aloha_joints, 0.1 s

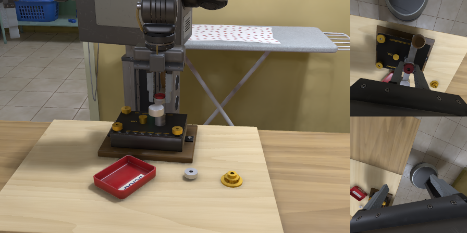R joints 144 23 -126 114 -59 40 -136, 458 -192 1137, 1 1 -100, -73 -68 -1, 110. L joints 124 26 -123 108 -64 23 -4, 511 218 1016, 0 0 -100, -13 99 0, 27. Torso joints 710. Base. Camera 1326 458 1390, -87 -22 -45, -25 97 1
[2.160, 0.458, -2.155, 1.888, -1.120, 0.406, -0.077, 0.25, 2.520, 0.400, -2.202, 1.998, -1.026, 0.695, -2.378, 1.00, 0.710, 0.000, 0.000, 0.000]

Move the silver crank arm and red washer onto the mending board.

[2.223, 0.467, -2.163, 1.881, -1.137, 0.469, -0.102, 0.00, 2.518, 0.398, -2.202, 1.997, -1.026, 0.694, -2.378, 1.00, 0.710, 0.000, 0.000, 0.000]
